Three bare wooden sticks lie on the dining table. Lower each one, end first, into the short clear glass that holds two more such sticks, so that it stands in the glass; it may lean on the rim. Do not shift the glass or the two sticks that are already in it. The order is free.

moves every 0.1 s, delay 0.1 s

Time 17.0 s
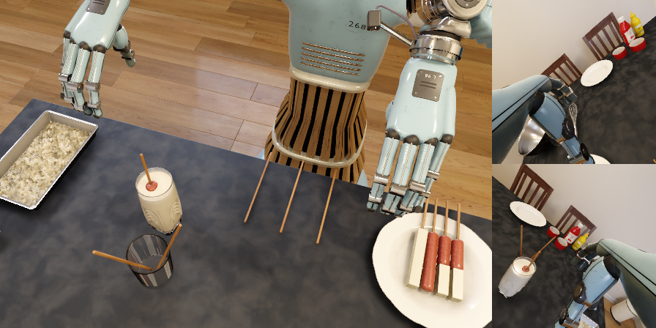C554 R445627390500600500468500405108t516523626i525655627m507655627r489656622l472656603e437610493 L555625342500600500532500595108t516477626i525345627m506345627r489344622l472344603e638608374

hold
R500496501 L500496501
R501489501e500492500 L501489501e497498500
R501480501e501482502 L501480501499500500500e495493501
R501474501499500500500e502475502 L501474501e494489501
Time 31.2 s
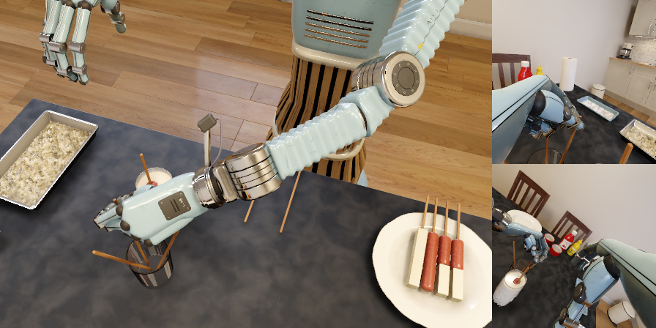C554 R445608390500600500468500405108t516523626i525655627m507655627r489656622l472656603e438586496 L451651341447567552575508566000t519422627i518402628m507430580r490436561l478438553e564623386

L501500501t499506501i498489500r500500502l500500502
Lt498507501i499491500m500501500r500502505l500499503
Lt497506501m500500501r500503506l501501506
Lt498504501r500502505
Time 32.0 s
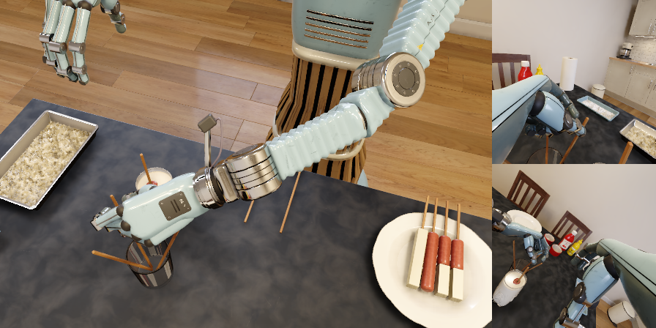C554 R445608390500600500468500405108t516523626i525655627m507655627r489656622l472656603e438586496 L451652341447567552575508566002t517430628i516391628m507431582r491438569l479439560e564623386

Lt499500500r500499502l501500501
Ll501500501
Lt500499500
Lt500497500
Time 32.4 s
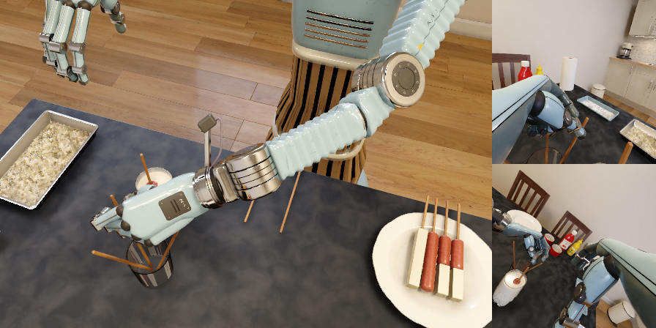C554 R445608390500600500468500405108t516523626i525655627m507655627r489656622l472656603e438586496 L451652341447567552575508566006t517433628i517391628m507429582r491437571l479439562e564623386

Lt500498500
Lt499498499
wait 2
L502493498
L505485497
L508478496e511491488
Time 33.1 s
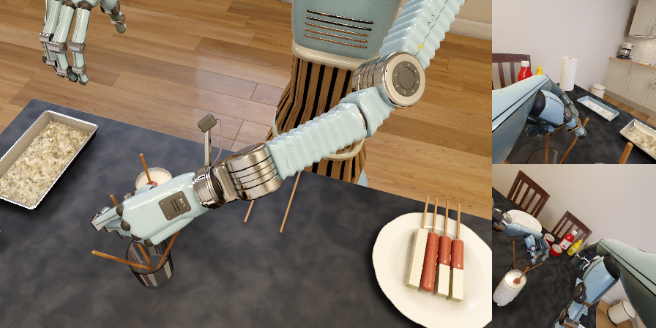C554 R445608390500600500468500405108t516523626i525655627m507655627r489656622l472656603e438586496 L451650341447567552575508566006t517433628i517391628m507429582r491437571l479439562e566622384

L512475496e516490486
L522476499498502499500
L532482505495504499500
L539495513490506498500
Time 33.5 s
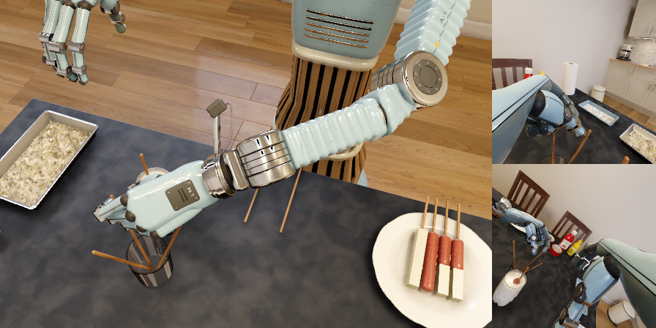C554 R445608390500600500468500405108t516523626i525655627m507655627r489656622l472656603e438586496 L459640340449569551576509564006t517433628i517391628m507429582r491437571l479439562e578620378

L541505518487509497500
L539512521485510497500
L537516522484510497500
L536519522485511496500e539507499
